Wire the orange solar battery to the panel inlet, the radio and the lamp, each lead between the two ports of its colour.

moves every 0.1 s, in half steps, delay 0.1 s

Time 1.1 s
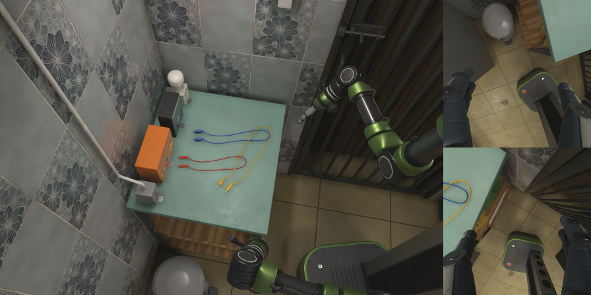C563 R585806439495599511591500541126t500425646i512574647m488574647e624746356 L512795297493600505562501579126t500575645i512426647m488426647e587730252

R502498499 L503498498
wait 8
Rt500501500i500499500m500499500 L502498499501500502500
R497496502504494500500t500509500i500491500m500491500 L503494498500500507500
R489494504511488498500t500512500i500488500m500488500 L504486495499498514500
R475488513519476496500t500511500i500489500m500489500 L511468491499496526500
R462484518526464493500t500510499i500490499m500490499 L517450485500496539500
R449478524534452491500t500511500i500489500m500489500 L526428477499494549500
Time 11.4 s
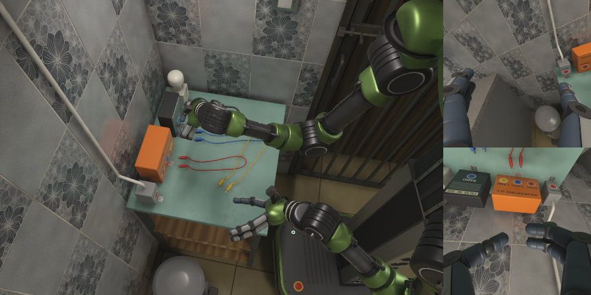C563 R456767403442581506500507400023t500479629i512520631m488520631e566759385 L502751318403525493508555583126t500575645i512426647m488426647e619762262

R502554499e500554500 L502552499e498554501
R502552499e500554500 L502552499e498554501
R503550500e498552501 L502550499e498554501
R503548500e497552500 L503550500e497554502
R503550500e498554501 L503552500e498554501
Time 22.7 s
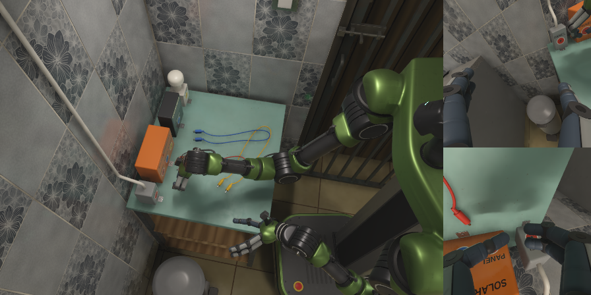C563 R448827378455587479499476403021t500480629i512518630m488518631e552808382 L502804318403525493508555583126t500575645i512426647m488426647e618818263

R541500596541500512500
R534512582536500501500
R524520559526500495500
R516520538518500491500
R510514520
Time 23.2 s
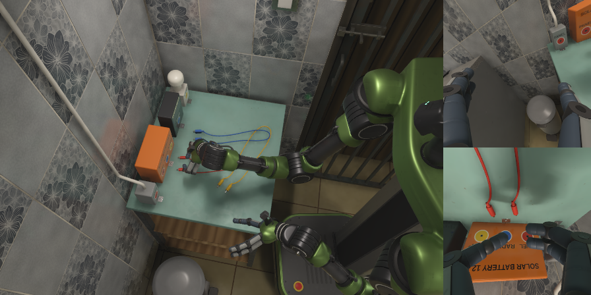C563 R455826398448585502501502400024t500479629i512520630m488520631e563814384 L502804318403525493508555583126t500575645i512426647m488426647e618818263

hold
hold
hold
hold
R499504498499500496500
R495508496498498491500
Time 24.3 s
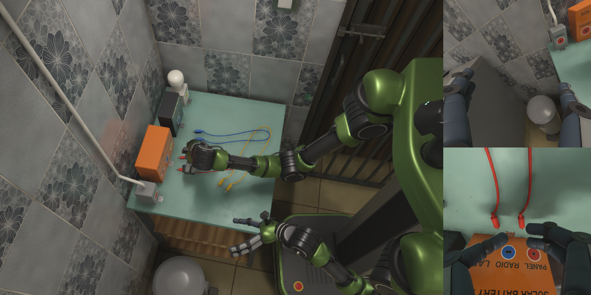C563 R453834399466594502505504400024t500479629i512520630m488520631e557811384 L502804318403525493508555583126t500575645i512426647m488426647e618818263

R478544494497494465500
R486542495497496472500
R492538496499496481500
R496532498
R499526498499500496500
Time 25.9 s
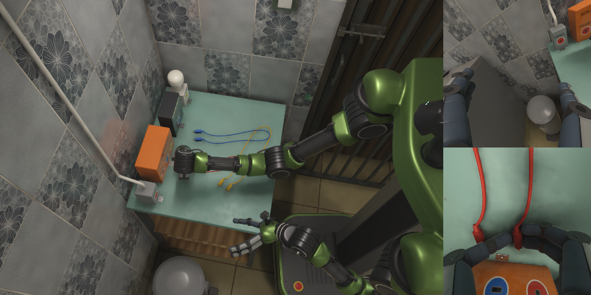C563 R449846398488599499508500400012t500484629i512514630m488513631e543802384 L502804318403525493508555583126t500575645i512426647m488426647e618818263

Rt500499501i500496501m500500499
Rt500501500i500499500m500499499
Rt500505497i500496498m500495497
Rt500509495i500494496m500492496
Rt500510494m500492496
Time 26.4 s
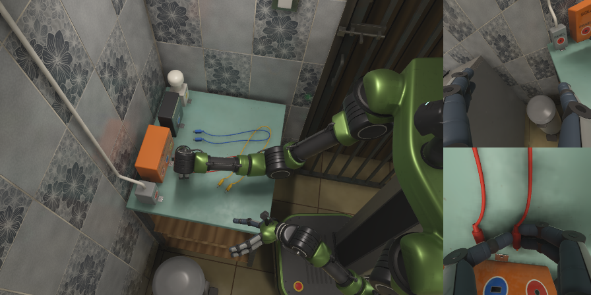C563 R449846398488599499508500400008t500486629i512511630m488511630e543802384 L502804318403525493508555583126t500575645i512426647m488426647e618818263

Rt500509496i500494497
Rt500508496
hold
R503498500
R504490499
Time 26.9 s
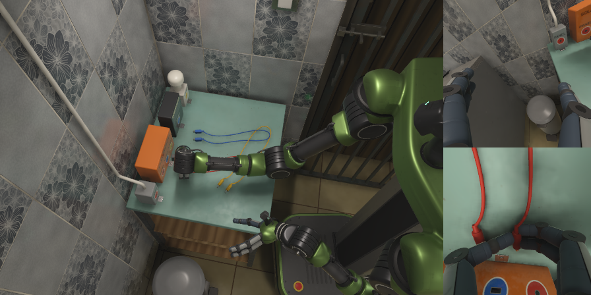C563 R449847398488599499508500400005t500488628i512510630m488510630e543802384 L502804318403525493508555583126t500575645i512426647m488426647e618818263

R504476495499500506500
R502460486496500511500
R502446469490504517500
R501442447482508523500
R497448422473512525500
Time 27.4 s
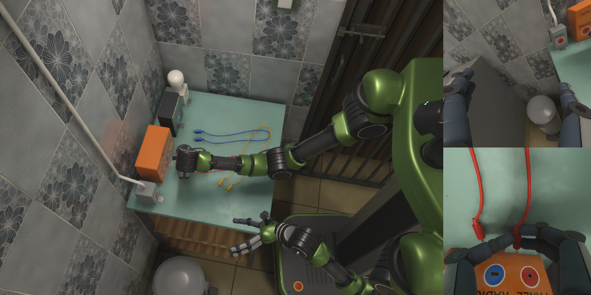C563 R449840395482598496507497400005t500488628i512510630m488510630e545804384 L502804318403525493508555583126t500575645i512426647m488426647e618818263

R493460400465514521500
R485476389461516511500
R475488386460516500500
R469500398463514487500
R465508416470512483500
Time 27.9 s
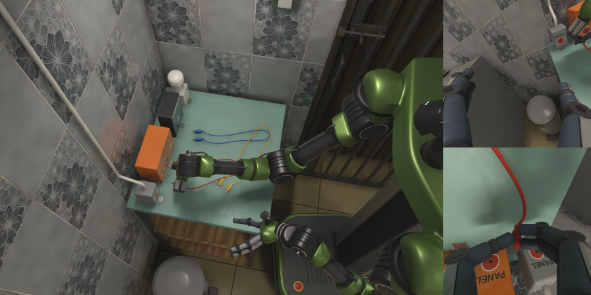C563 R446834373471592475498474404005t500488628i512510630m488510630e545804381 L502804318403525493508555583126t500575645i512426647m488426647e618818263

R469510441480508480500
R475510463487504482500
R485504484
hold
R500500500
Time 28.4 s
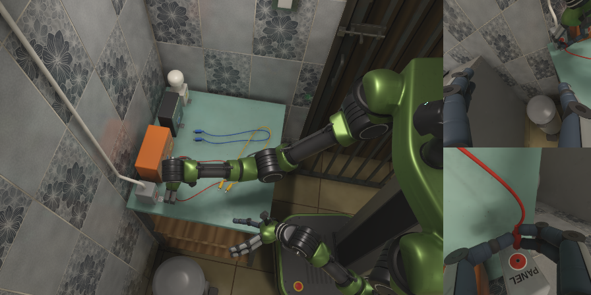C563 R441836363481592465490463408005t500488628i512510630m488510630e534794378 L502804318403525493508555583126t500575645i512426647m488426647e618818263

hold
hold
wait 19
R497498500
R491498502
R482498503
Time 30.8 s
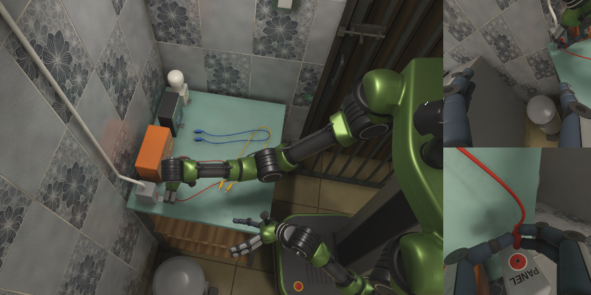C563 R440836363481592465490463408005t500488628i512510630m488510630e534794378 L502804318403525493508555583126t500575645i512426647m488426647e618818263

R475500503
R472500503
R471500504
R474498505501500502500
R478498504
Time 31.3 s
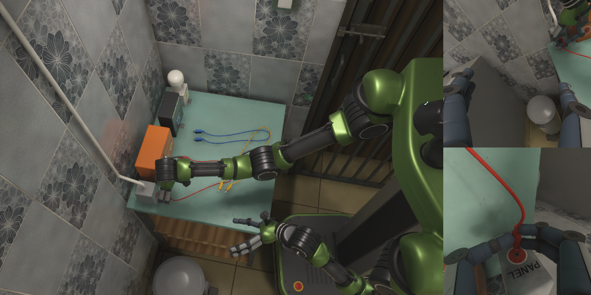C563 R435837364481592465490462408005t500488628i512510630m488510630e529789378 L502804318403525493508555583126t500575645i512426647m488426647e618818263

R482498503
R485498504500498503500
R486498505500496503500
R486498505
R484498505501496502500
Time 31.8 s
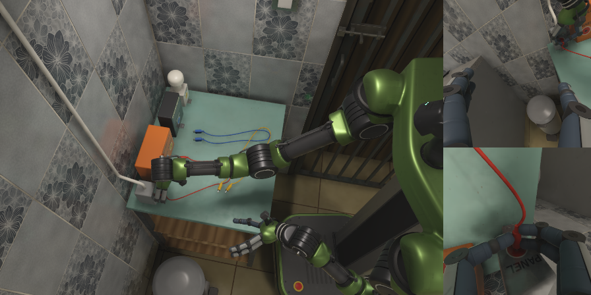C563 R431837364481592465491463408005t500488628i512510630m488510630e526786378 L502804318403525493508555583126t500575645i512426647m488426647e619818263

R484498505
R484498505501498502500
hold
R490496503500500503500
hold
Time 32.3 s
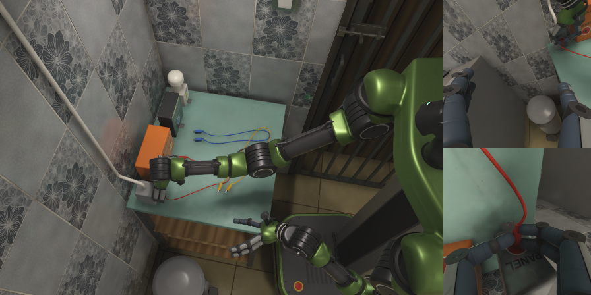C563 R430837365481592465493463407005t500488628i512511630m488510630e525784378 L503804318403525493508555583126t500575645i512426647m488426647e618818263

R490498503
hold
hold
R498498501500502500500
R504498499
R506498498499504498500
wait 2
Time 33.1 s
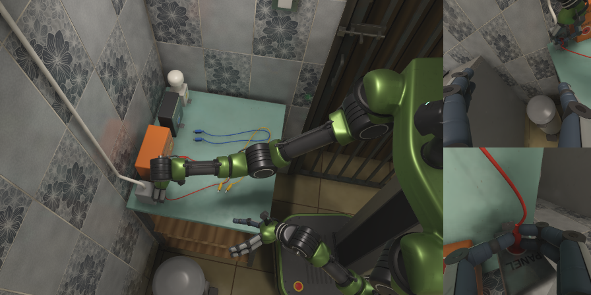C563 R430837365480592465492463407005t500488628i512511630m488510630e525785378 L502804318403525493508555583126t500575645i512426647m488426647e618818263

R504498499500500500500
Rt500506497i500495497m500494497
Rt500505498i500496498m500495498
hold
Rt500503498i500497498m500496498
R502498499t500499499i500502499m500502499
Rt500493501i500507500m500508500
Rt500492502i500509501m500510501
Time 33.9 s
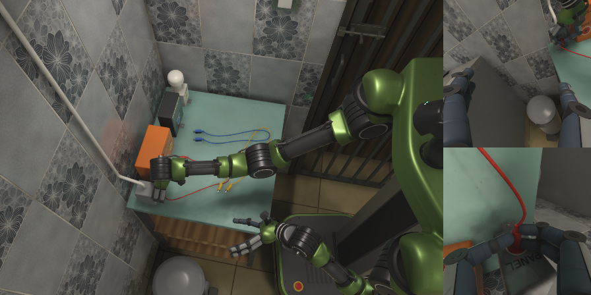C563 R430836364480592465492463408007t500487628i512512630m488511630e526785378 L502804318403525493508555583126t500575645i512426647m488426647e619818263

Rt500492502i500508501
Rt500496501m500504500
R503498500i500502500
hold
R504494502
R505490504
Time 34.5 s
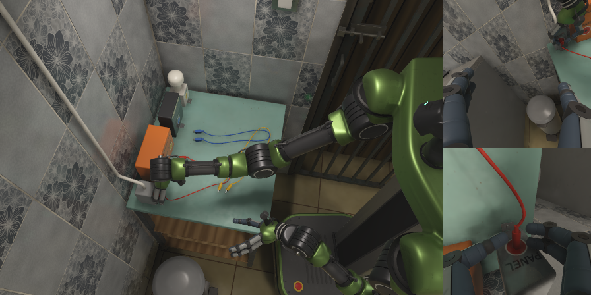C563 R430836364480592465492463408024t500479630i512520631m488520630e526785378 L502804318403525493508555583126t500575645i512426647m488426647e619818263

R512480509500500503500
R522470516502500509500
R534460529505500516500
R549456546509502526500
R559458566516502535500
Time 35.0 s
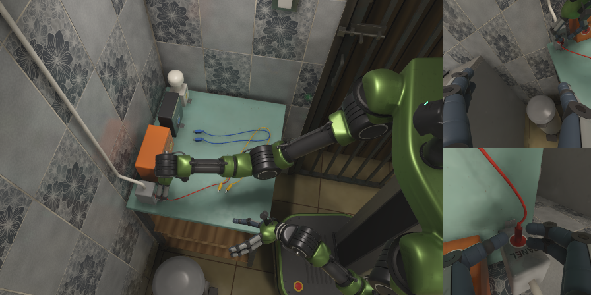C563 R434831367475591466494464407024t500479630i512520631m488520630e530790379 L502804318403525493508555583126t500575645i512426647m488426647e619818263

R568464584524500539500
R567470600531500539500
R563476608537500533500
R556486613539500526500
R550496615541500519500
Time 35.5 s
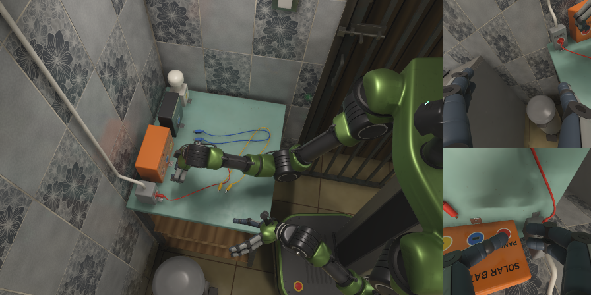C563 R446824387452586483501481402024t500479630i512520631m488520630e550807383 L502804318403525493508555583126t500575645i512426647m488426647e618818263

R544506607540500510500
R537514594537502503500
R529518573529502496500
R518520551520502493500
R511516532511500492500
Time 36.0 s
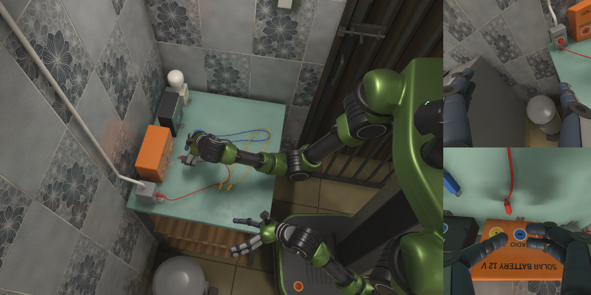C563 R454827407448585505501507400024t500479630i512520631m488520630e562813387 L502804318403525493508555583126t500575645i512426647m488426647e618818263

hold
hold
hold
hold
R500502500499500496500
R497508500498500491500
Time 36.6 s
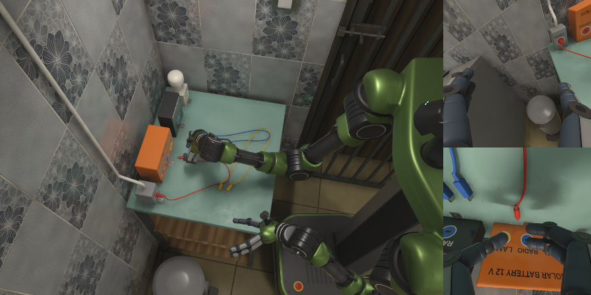C563 R455828410451587508501510401024t500479630i512520631m488520630e563813387 L502804318403525493508555583126t500575645i512426647m488426647e618818263

R492518503497500482500
R488528504494500475500
R485538506491500464500
R480544507490498460500
R482546506490498460500
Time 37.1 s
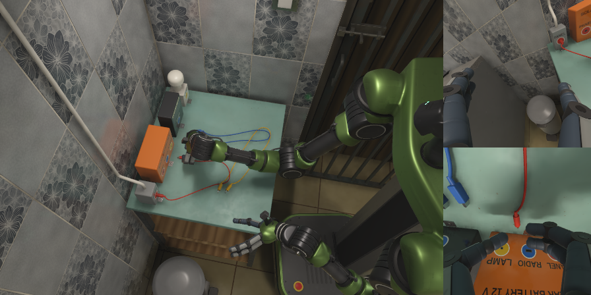C563 R453834411466594505503506400024t500479630i512520631m488520630e556810388 L502804318403525493508555583126t500575645i512426647m488426647e618818263

R484546505493498463500
R490542503494498472500
R494538502496500481500
R498532501
R500526500
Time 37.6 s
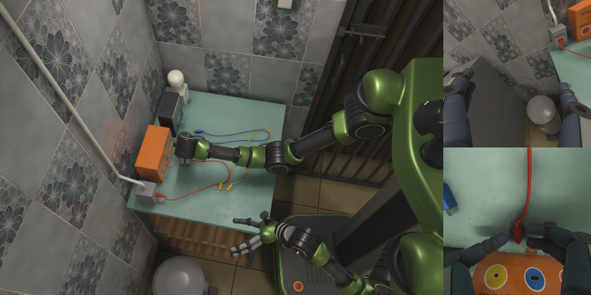C563 R450844412487599500505500400024t500479630i512520631m488520630e544803390 L502804318403525493508555583126t500575645i512426647m488426647e618818263

R501518502
R500510500
R502506499
hold
hold
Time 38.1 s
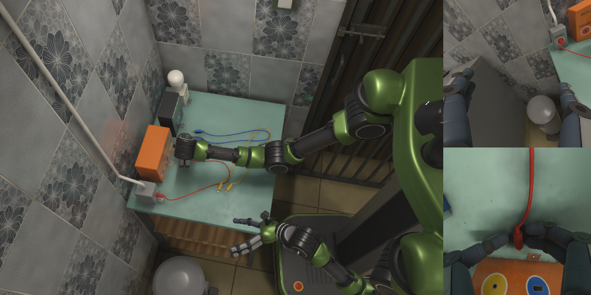C563 R450846412488599500504500400024t500479629i512520630m488520630e543802390 L502804318403525493508555583126t500575645i512426647m488426647e618818263

R502504499t500504500i500495500m500495500
hold
hold
Rt500504501i500496501m500495500
Rt500504501i500496501m500495500
Rt500504501i500496501m500495500
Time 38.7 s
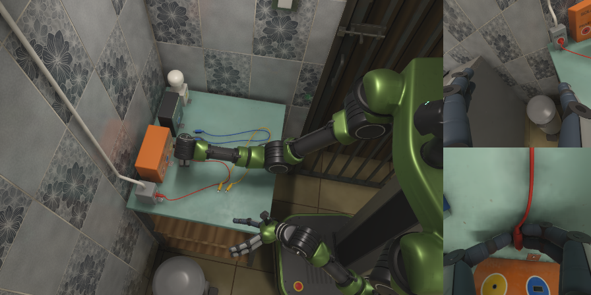C563 R450846412488599500504500400013t500484629i512514630m488514630e543802390 L502804318403525493508555583126t500575645i512426647m488426647e618818263

Rt500504500i500495500m500495500
Rt500499500i500495500m500501500
Ri500495500m500501500
Ri500495500
Rt500502499i500499499m500497499
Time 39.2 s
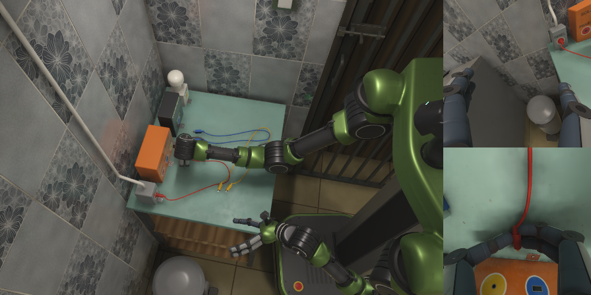C563 R450846411488599499504500400008t500485629i512509631m488512631e543802390 L502804318403525493508555583126t500575645i512426647m488426647e618818263

Rt500506498i500497498m500495498
Rt500509495i500495496m500492496
Rt500509495
R503502500i500494497
hold
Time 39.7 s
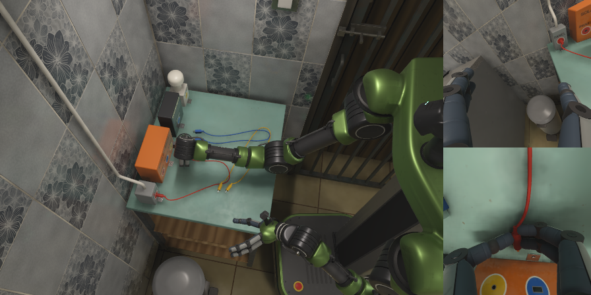C563 R450847411488599499504500400005t500487628i512509629m488511630e543802390 L502804318403525493508555583126t500575645i512426647m488426647e618818263

R503498500
R503494500
R503482498498500501500
R502466493494502502500
R502452479487504502500
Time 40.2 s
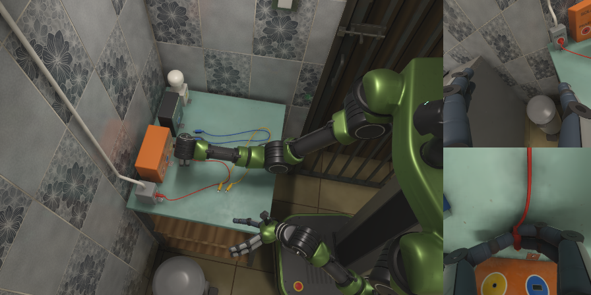C563 R450845411488599499504499400005t500487628i512509630m488511630e543802390 L502804318403525493508555583126t500575645i512426647m488426647e618818263

R503444460480508503500
R501448437472512503500
R495458416466516505500
R488472407464516505500
R482488411462516503500
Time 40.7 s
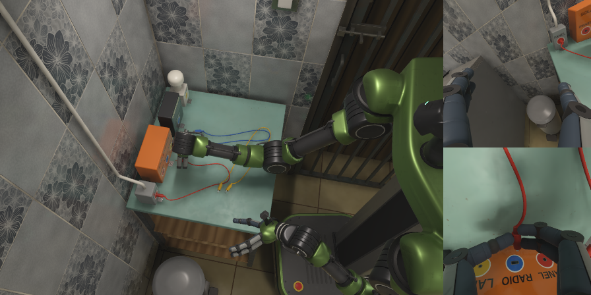C563 R449836400484597483497482402005t500487628i512509630m488511630e541801389 L502804318403525493508555583126t500575645i512426647m488426647e618818263

R478500429467512502500
R479506451473510500500
R483506473483506500500
hold
R498500497
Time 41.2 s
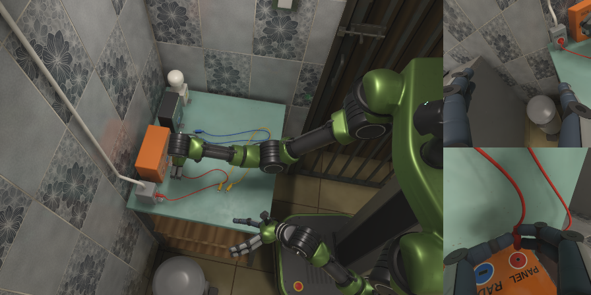C563 R445836388481592466490464407005t500487628i512509630m488511630e538798388 L502804318403525493508555583126t500575645i512426647m488426647e618818263

hold
hold
R497500500500502500500
R493500500499504498500
R484500502499508498500
R478500501499510498500
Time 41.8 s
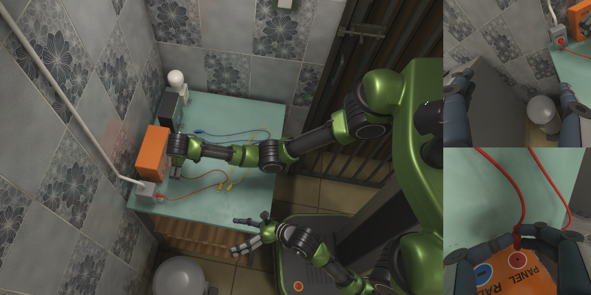C563 R444836387481592465488463408005t500487628i512509630m488511630e537797388 L502804318403525493508555583126t500575645i512426647m488426647e618818263

R475502503500510497500
R474500502
R477500502
R480498503500502500500
R485498504500500500500
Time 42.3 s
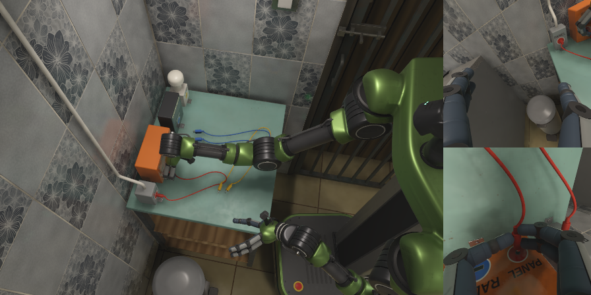C563 R438837388481592466483463409005t500487628i512509630m488511630e532793389 L502804318403525493508555583126t500575645i512426647m488426647e618818263

R486498505
R486498505500498503500
R484498505500496503500
R482498503
R481498504
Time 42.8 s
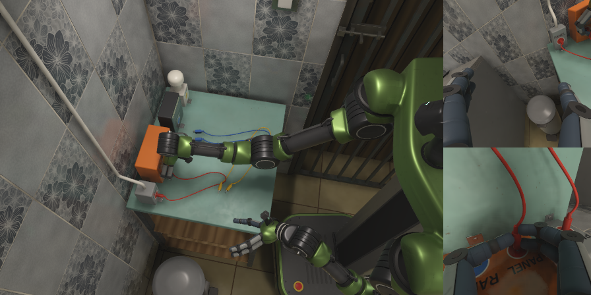C563 R436837389481592465484462409005t500488627i512509630m488511630e530790389 L503804318403525493508555583126t500575645i512426647m488426647e618818263

R482498506501498502500
R486498505501498502500
R488498504
hold
hold
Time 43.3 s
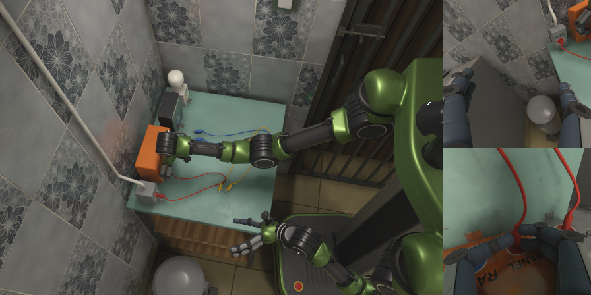C563 R435837389481592466486463408005t500488627i512509630m488510630e528789389 L503804318403525493508555583126t500575645i512426647m488426647e618818263

R497498500500502500500
R506498498500504500500
hold
hold
R503498498
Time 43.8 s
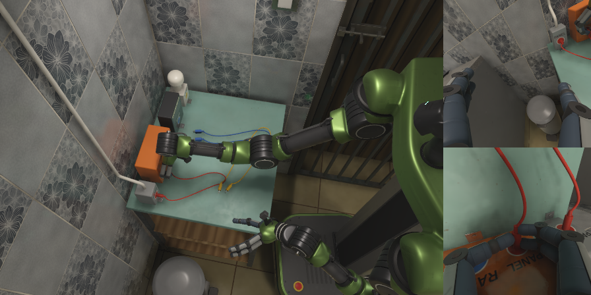C563 R435837389481592466484463409005t500488627i512509630m488510630e529790389 L502804318403525493508555583126t500575645i512426647m488426647e618818263

R503498498
hold
Rt500506498i500495497m500494497
Rt500504499i500496498m500496498
Rt500499500i500502499m500501499
Rt500493501i500508500m500507500
Rt500492501i500510500m500509500
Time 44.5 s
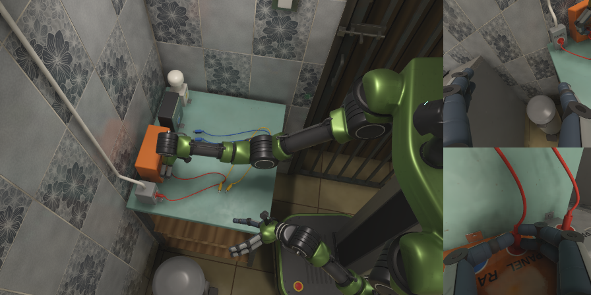C563 R435837389481592466484463409006t500487628i512510630m488511630e529790389 L502804318403525493508555583126t500575645i512426647m488426647e618818263

Rt500492502i500509501m500509501
Rt500496501m500505500
Rm500502500
hold
R504494502
R505488504
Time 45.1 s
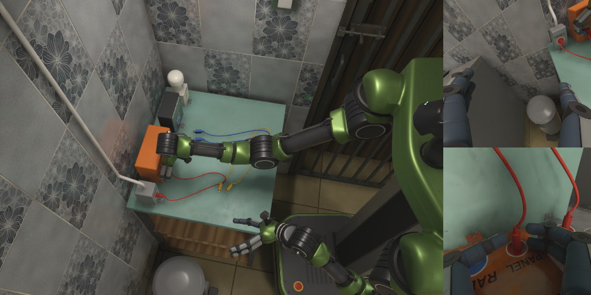C563 R436837389481592466484463409024t500479629i512520631m488520630e529790389 L502804318403525493508555583126t500575645i512426647m488426647e619818263

R513480508500500503500
R524468515502500509500
R541460525508500517500
R559454539515500526500
R575454554522498533500
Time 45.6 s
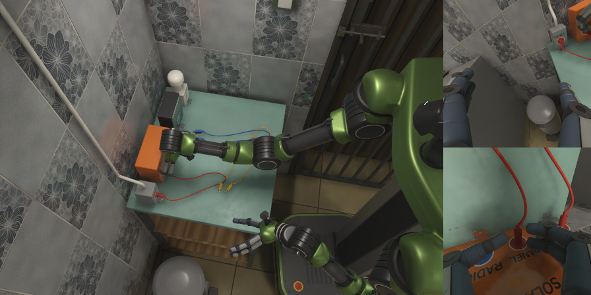C563 R438832391477591467485463408024t500479629i512520631m488520630e533794390 L502804318403525493508555583126t500575645i512426647m488426647e618818263

R585458571530494537500
R589464583539494536500
R589472593545492531500
R584480597548492524500
R581488602550494517500
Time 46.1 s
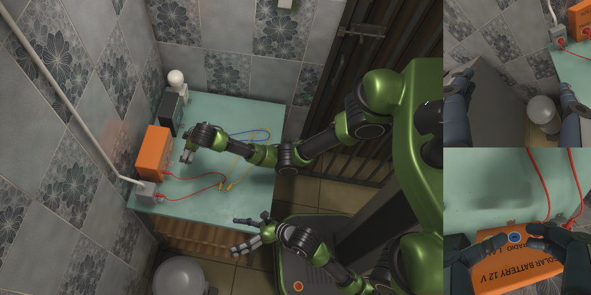C563 R454824406455588486496482402024t500479629i512520631m488520630e556810390 L502804318403525493508555583126t500575645i512426647m488426647e618818263

R573498595548494507500
R563508585544496499500
R549514566532496493500
R532518546523498491500
R520514527
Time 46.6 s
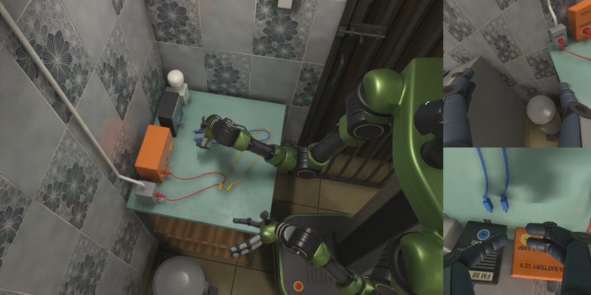C563 R469824425451586512501514401024t500479629i512520631m488520630e573817390 L502804318403525493508555583126t500575645i512426647m488426647e618818263

R510508513506500495500
hold
hold
hold
R500504500502500496500t500504500i500496500m500496500
